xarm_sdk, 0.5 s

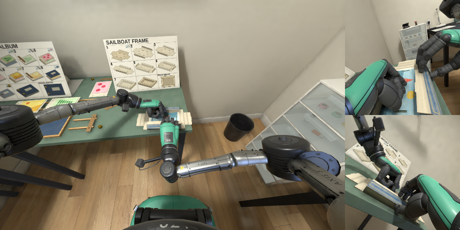R 458 39 34, 74 4 -67, 67 3 74, 18, tips 15 29 125, 21 62 125, 4 62 126, -13 62 121, -28 64 110. L 525 60 11, -27 -48 -84, -37 85 -37, 0, tips 21 -44 80, 16 -52 126, 6 -44 74, -10 -40 66, -23 -39 59. Base. Head 1 41. Camera 150 2 491, 64 1 -77, 1 -100 0
right.set_servo_cartesian([458.4, 38.9, 34.3, 132.0, -0.5, 92.9])
right.set_gripper_position(161)
right.move_thumb(14.5, 28.8, 124.9)
right.move_index(20.8, 62.0, 125.3)
right.move_middle(3.7, 61.9, 125.8)
right.move_ring(-12.6, 62.2, 121.5)
right.move_little(-27.9, 63.9, 109.6)
left.set_servo_cartesian([524.7, 59.5, 10.9, -156.0, -23.8, -166.8])
left.set_gripper_position(0)
left.move_thumb(20.8, -44.5, 80.0)
left.move_index(16.4, -52.5, 125.8)
left.move_middle(6.2, -43.7, 74.4)
left.move_ring(-9.9, -40.0, 66.0)
left.move_little(-22.6, -38.6, 59.4)
base.move(0.0, 0.0, 0.0)
head.move(0.8, 41.0)

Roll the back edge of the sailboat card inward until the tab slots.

right.set_servo_cartesian([464.9, 37.9, 34.7, 131.7, -0.7, 92.8])
right.set_gripper_position(11)
right.move_thumb(16.7, 42.7, 121.8)
right.move_index(20.7, 62.1, 125.3)
right.move_middle(3.8, 61.2, 125.6)
right.move_ring(-12.6, 61.8, 121.7)
right.move_little(-27.8, 64.0, 109.6)
left.set_servo_cartesian([518.5, 57.1, -14.5, -158.1, -24.4, -166.5])
left.move_thumb(20.8, -44.6, 79.8)
left.move_index(15.4, -56.5, 125.8)
left.move_middle(6.4, -43.9, 74.8)
left.move_ring(-9.9, -40.0, 65.9)
left.move_little(-22.6, -38.6, 59.3)
base.move(-0.2, 0.1, 0.0)
